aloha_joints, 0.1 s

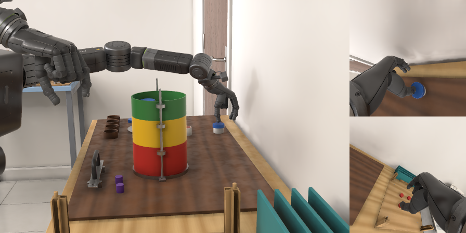R joints 132 69 -91 109 84 -70 33, 522 -303 301, 25 4 -97, 95 17 26, 28, tips 15 17 124, 15 77 126, 7 44 74, -10 40 66, -22 39 59. L joints 107 48 -109 50 70 -63 62, 665 541 59, 0 0 -100, -62 -78 0, 50, tips 15 -14 125, 23 -79 126, 7 -79 125, -10 -40 66, -21 -39 60. Torso joints 189. Base. Camera 948 -1038 456, -28 93 -24, 96 28 -2
[1.866, 0.835, -1.909, 0.881, 1.227, -1.099, 1.088, 0.52, 0.015, -0.014, 0.125, 0.023, -0.079, 0.126, 0.007, -0.079, 0.125, -0.010, -0.040, 0.066, -0.021, -0.039, 0.060, 2.309, 1.212, -1.595, 1.910, 1.464, -1.219, 0.584, 0.29, 0.015, 0.017, 0.124, 0.015, 0.077, 0.126, 0.007, 0.044, 0.074, -0.010, 0.040, 0.066, -0.022, 0.039, 0.059, 0.189, 0.000, 0.000, 0.000]

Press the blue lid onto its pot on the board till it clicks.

[1.854, 0.837, -1.908, 0.883, 1.222, -1.088, 1.095, 0.52, 0.015, -0.014, 0.125, 0.024, -0.080, 0.126, 0.007, -0.080, 0.125, -0.010, -0.040, 0.066, -0.022, -0.039, 0.059, 2.309, 1.212, -1.595, 1.909, 1.464, -1.219, 0.584, 0.30, 0.015, 0.017, 0.124, 0.015, 0.077, 0.126, 0.007, 0.044, 0.074, -0.010, 0.040, 0.066, -0.021, 0.039, 0.059, 0.189, 0.000, 0.000, 0.000]
